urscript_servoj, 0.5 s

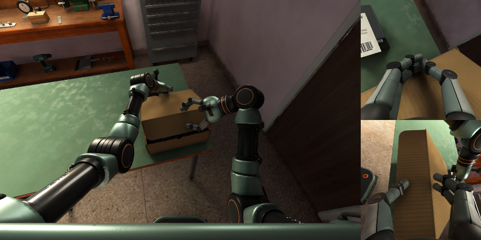R joints 14 -9 112 40 -105 -7, 496 -26 235, 19 74 -64, 84 22 50, 50, tips 0 -34 146, 12 33 147, -12 33 147. L joints 42 -9 50 14 -54 80, 757 72 124, 58 -35 -74, -25 -94 25, 0, tips 0 6 145, 12 -4 147, -12 -3 146. Torso joints 761. Base. Head 0 54. Camera 126 1 733, 58 0 -81, 0 -100 0
servoj([0.2393, -0.1618, 1.9464, 0.7028, -1.8291, -0.1280]) # right
rq_move(154) # right
set_thumb([0.000, -0.034, 0.146]) # right
set_index([0.012, 0.033, 0.147]) # right
set_middle([-0.012, 0.033, 0.147]) # right
servoj([0.7322, -0.1555, 0.8733, 0.2473, -0.9463, 1.3962]) # left
rq_move(255) # left
set_thumb([0.000, 0.006, 0.145]) # left
set_index([0.012, -0.004, 0.147]) # left
set_middle([-0.012, -0.003, 0.146]) # left
set_torso([0.761])
set_base([0.000, 0.000, 0.0000])
set_head([0.0010, 0.9487])

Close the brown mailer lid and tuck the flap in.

servoj([0.2162, -0.1575, 1.9385, 0.7069, -1.7804, -0.1731]) # right
servoj([0.7306, -0.1568, 0.8569, 0.2492, -0.9441, 1.3951]) # left
set_thumb([0.000, 0.003, 0.144]) # left
set_index([0.012, -0.002, 0.146]) # left
set_middle([-0.012, -0.002, 0.146]) # left
